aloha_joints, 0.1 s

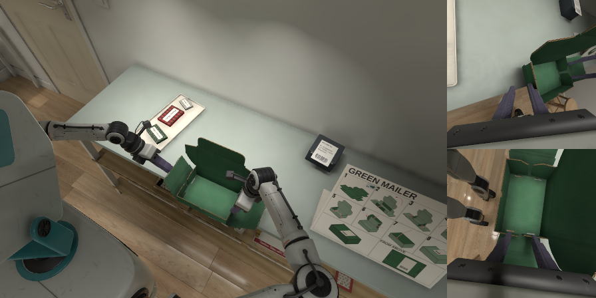R joints 82 46 -95 93 95 -70 -49, 484 -180 873, -2 24 -97, 100 8 0, 56. L joints 64 55 -80 112 79 -51 55, 462 113 883, 22 -52 -83, -4 -85 52, 36. Torso joints 388. Base. Camera 131 -315 1776, 49 28 -83, 51 -86 2
[1.113, 0.962, -1.396, 1.956, 1.386, -0.895, 0.960, 0.28, 1.435, 0.799, -1.661, 1.626, 1.653, -1.221, -0.860, 0.43, 0.388, 0.000, 0.000, 0.000]

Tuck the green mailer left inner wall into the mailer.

[1.179, 0.822, -1.412, 1.961, 1.266, -1.029, 1.158, 0.28, 1.429, 0.794, -1.666, 1.621, 1.650, -1.218, -0.859, 0.44, 0.387, 0.000, 0.000, 0.000]
